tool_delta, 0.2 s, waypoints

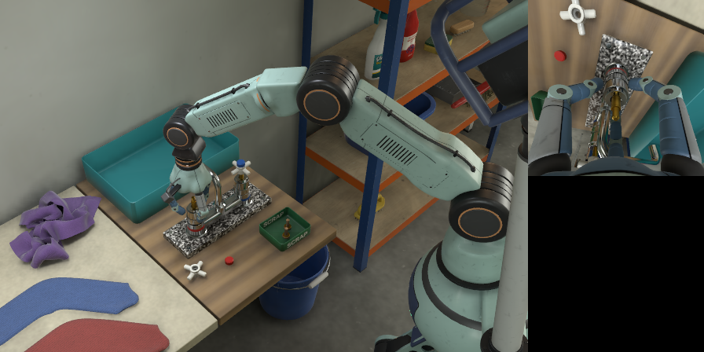R -170 1131 1108, 1 100 -1, -51 1 86, 43, tips 0 -29 147, 25 15 146, -26 14 147. Base. Camera 1226, 0 68 74, 100 0 0

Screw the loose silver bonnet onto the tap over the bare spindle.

R500500500500499443501t500501500i500500500m500500500 B500500500
